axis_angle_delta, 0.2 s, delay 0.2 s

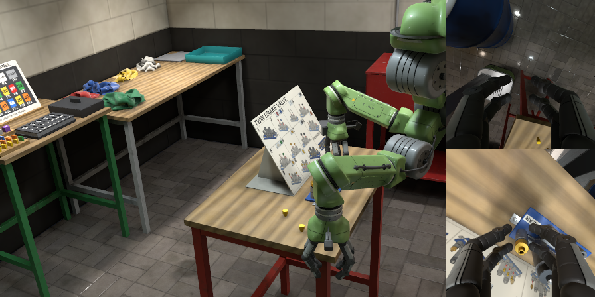R 403 -182 68, 0 0 -100, -61 79 0, 27, tips 18 -22 147, 18 22 146, -18 22 146, -18 -22 146. L 197 495 126, 0 0 -100, 95 30 0, 32, tips 19 24 147, 18 -24 147, -18 -24 147, -18 23 147. Base. Camera -116 1402 882, 49 -77 -41, -86 -50 -9

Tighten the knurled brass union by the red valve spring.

right position: 0.1 0.1 -0.1; rotation: -0.58 0.81 -0.04 0.1; gripper: 2.7; index: 0.0 0.1 0.0; middle: 0.0 -0.1 0.0; ring: 0.0 0.0 0.0
left position: 10.2 1.2 -0.3; rotation: 0.07 -0.02 1.00 5.0; gripper: 3.2; thumb: 0.0 0.0 0.0; index: 0.0 0.0 0.0; middle: 0.0 0.0 0.0; ring: 0.0 0.0 0.0
base: 0.0 0.0 0.0
